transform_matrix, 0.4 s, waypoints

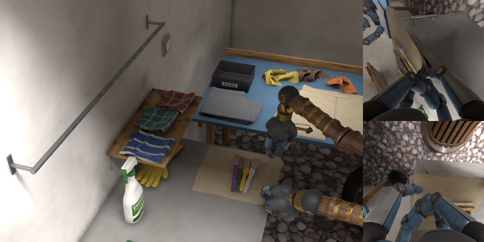R 381 -301 964, 6 7 -100, 66 75 9, 15, tips 0 -15 176, -26 0 109, 0 20 180, 16 0 140. L 373 -61 936, 56 -54 -63, -75 0 -66, 0, tips 0 1 172, -27 0 110, 0 -13 180, 15 0 140. Base. Camera 279 1205 2206, 27 -76 -59, -95 -32 -1
right matrix: -0.753 0.656 0.056 0.381 0.658 0.750 0.069 -0.301 0.004 0.089 -0.996 0.964; gripper: 0.015; thumb: 0.000 -0.015 0.176; index: -0.026 0.000 0.109; middle: 0.000 0.020 0.180; ring: 0.016 0.000 0.140
left matrix: -0.357 -0.748 0.560 0.373 -0.844 0.001 -0.537 -0.061 0.401 -0.664 -0.631 0.936; gripper: 0.000; thumb: 0.000 0.001 0.172; index: -0.027 0.000 0.110; middle: 0.000 -0.013 0.180; ring: 0.015 0.000 0.140
base: 0.000 0.000 0.000

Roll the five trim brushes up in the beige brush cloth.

right matrix: -0.753 0.656 0.056 0.381 0.658 0.750 0.069 -0.301 0.003 0.089 -0.996 0.964; gripper: 0.038; thumb: 0.000 -0.029 0.177; index: -0.026 0.000 0.113; middle: 0.000 0.029 0.180; ring: 0.023 0.000 0.129
left matrix: -0.358 -0.747 0.560 0.373 -0.844 0.001 -0.537 -0.061 0.401 -0.665 -0.631 0.936; index: -0.026 0.000 0.114; middle: 0.000 -0.003 0.174; ring: 0.021 0.000 0.129
